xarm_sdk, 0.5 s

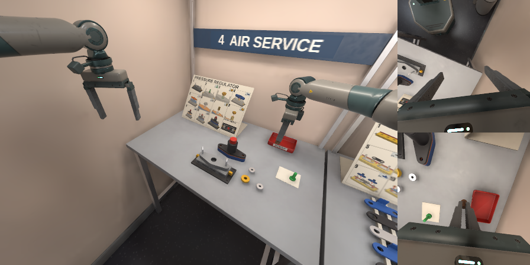R 734 -358 941, 0 1 -100, 86 -50 -1, 10. L 611 343 1112, 0 0 -100, 0 100 0, 128. Base. Camera 143 6 1402, 80 5 -60, 7 -100 0
right.set_servo_cartesian([734.2, -358.2, 941.3, -179.4, -0.5, 59.8])
right.set_gripper_position(69)
left.set_servo_cartesian([610.7, 342.9, 1112.3, -179.9, -0.1, -180.0])
left.set_gripper_position(850)
base.move(0.0, 0.0, 0.0)

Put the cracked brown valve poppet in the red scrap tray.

right.set_servo_cartesian([781.2, -440.6, 936.6, -179.9, -0.4, 60.5])
right.set_gripper_position(1)
left.set_servo_cartesian([610.8, 342.9, 1112.2, -180.0, -0.1, -180.0])
base.move(0.0, -0.1, 0.0)
